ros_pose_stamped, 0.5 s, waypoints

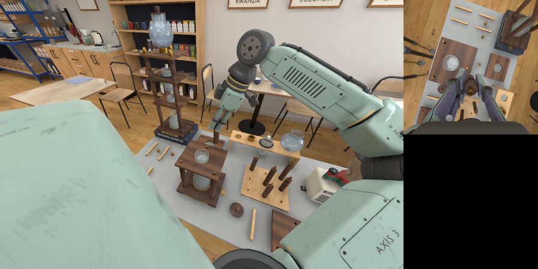R 508 313 323, -17 27 -95, 75 66 5, 20. Base. Head 48 42. Camera 212 62 615, 50 55 -67, 74 -67 0
pose: {position: {x: 0.5075, y: 0.3126, z: 0.3228}, orientation: {x: -0.400, y: -0.902, z: -0.089, w: 0.134}}
gripper: {position: 0.0204}
base: {forward: 0.0000, left: 0.0000, turn_left: 0.000}
head: {pan: 0.833, tilt: 0.730}

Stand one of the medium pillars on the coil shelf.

pose: {position: {x: 0.4811, y: 0.3320, z: 0.3449}, orientation: {x: -0.415, y: -0.893, z: -0.071, w: 0.158}}
gripper: {position: 0.0136}
base: {forward: -0.0001, left: 0.0001, turn_left: 0.000}
head: {pan: 0.830, tilt: 0.730}
